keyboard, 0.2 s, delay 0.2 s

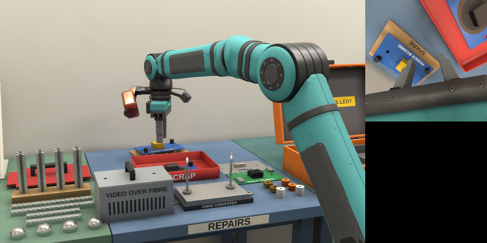R -67 378 1412, 0 100 0, -14 0 -99, 48. Camera 454, 0 23 97, 100 0 0

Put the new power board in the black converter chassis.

> a3 f7 w10 q6
